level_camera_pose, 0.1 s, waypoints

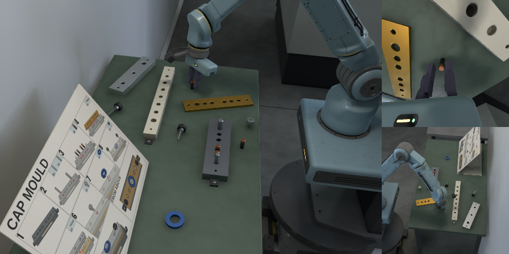R 37 693 1017, -13 98 -11, -64 0 77, 20. Camera 724, 3 66 75, 100 -5 0
R509673504487598489436500577020

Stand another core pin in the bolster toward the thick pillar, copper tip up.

R509673504487599489436501577000
